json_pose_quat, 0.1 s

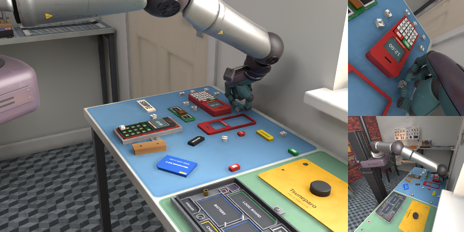R 698 -229 3, 19 -9 -98, 41 91 0, 3, tips 18 33 107, 19 58 108, 7 44 68, -10 40 60, -21 40 55. Base. Camera -260 -647 450, 76 51 -41, 56 -83 0
{"arm": {"position": [0.698, -0.229, 0.003], "rotation": [0.103, 0.211, 0.972, -0.023], "gripper": 0.003, "thumb": [0.018, 0.033, 0.107], "index": [0.019, 0.058, 0.108], "middle": [0.007, 0.044, 0.068], "ring": [-0.010, 0.040, 0.060], "little": [-0.021, 0.040, 0.055]}, "base": [0.000, 0.000, 0.000]}

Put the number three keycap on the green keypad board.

{"arm": {"gripper": 0.000, "thumb": [0.019, 0.038, 0.105], "index": [0.019, 0.054, 0.106], "middle": [0.007, 0.044, 0.065], "ring": [-0.010, 0.041, 0.057], "little": [-0.021, 0.040, 0.053]}}
